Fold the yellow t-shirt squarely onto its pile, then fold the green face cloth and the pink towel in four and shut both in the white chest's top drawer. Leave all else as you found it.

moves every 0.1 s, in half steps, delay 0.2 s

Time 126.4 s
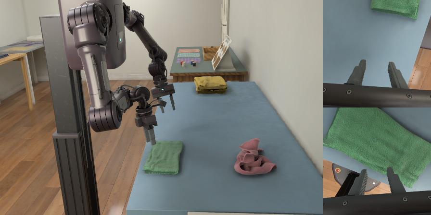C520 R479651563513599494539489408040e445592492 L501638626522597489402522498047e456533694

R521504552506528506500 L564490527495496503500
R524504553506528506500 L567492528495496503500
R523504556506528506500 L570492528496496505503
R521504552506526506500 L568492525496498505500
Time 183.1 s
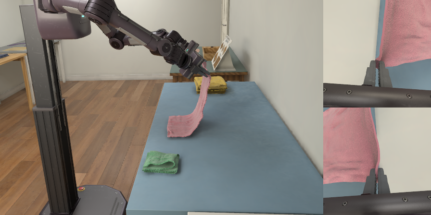C520 R547594611573551544559420495003e439513550 L553594675578559479440580505005e429562729

R530538497498500496500 L529536498
R529538498 L528538497500500496500
R528536497500500496500 L527538499
R526536497 L527538499501500497500
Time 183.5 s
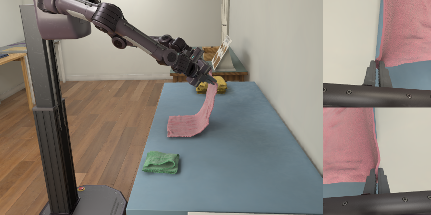C520 R555603610574550544558419496003e443522559 L560603675579557479443582505005e433560724

R524540498501502497500 L524538498500500496500
R521536498500502496500 L521536498
R508520498 L511522499
R497502499
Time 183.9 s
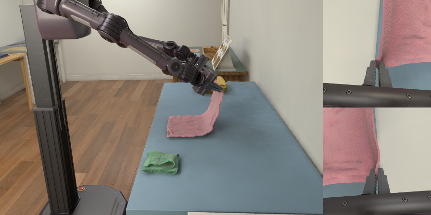C520 R561611610576548544556417495003e444533573 L566611674580556479444583505005e439557717

hold
R493496499
hold
hold
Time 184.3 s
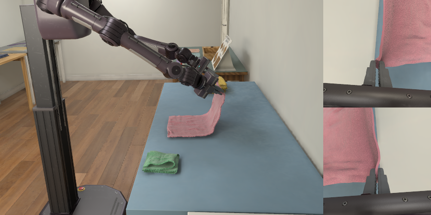C520 R561612609576548544555417495003e444535574 L566612674581555479444583505005e439557717

hold
hold
R491492500
hold
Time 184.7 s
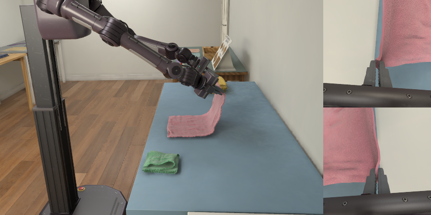C520 R561612609576548544556417495003e444535575 L566612674580556479444583505005e439557716

R491494500
hold
hold
hold
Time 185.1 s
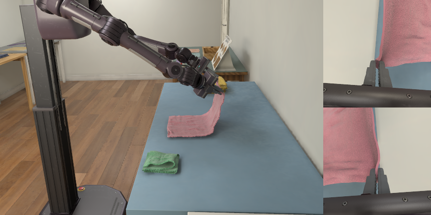C520 R560612609576548544556417495003e444534573 L566612674580556479444583505005e439557716

hold
hold
hold
hold
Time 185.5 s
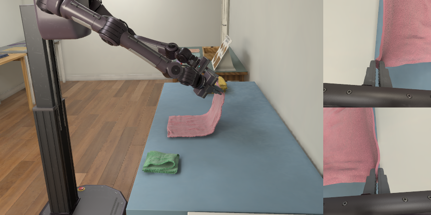C520 R561612610576548544556417495003e444534573 L566612674581556479444583505005e439557716

hold
hold
hold
R496494500
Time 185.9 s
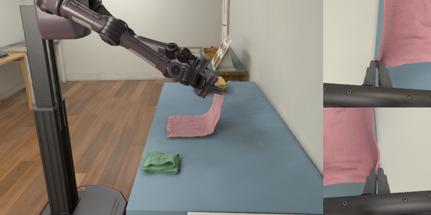C520 R561612609576548544556417495003e444534573 L566612674580556479444583505005e439557716

hold
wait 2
R491502500 L492504502
R487508500500498500500 L487510500500498500500
R482512500499498503500 L482512500501498502500
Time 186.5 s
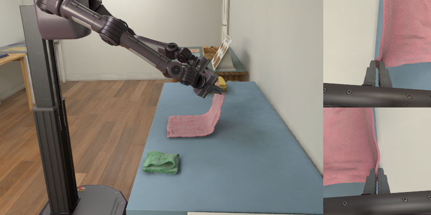C520 R560612609576548544556417495003e444534573 L566612674581556479444583505005e439557717

R479512500 L482512500501498502500
R478512501501500502500 L480514501
R478514501 L478516501501498502500
R475512500 L476514502
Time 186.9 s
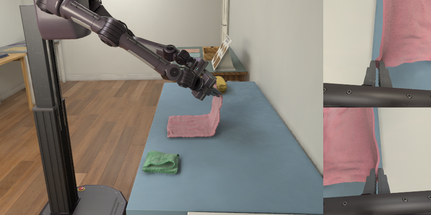C520 R557616610575549545557418495003e443535572 L562616674580557481443582504005e437559717

R473512501501498502500 L476514502
R473514501 L474516503501498502500
R473516501499500503500 L473516501
R471518502499498503500 L469518501501498502500
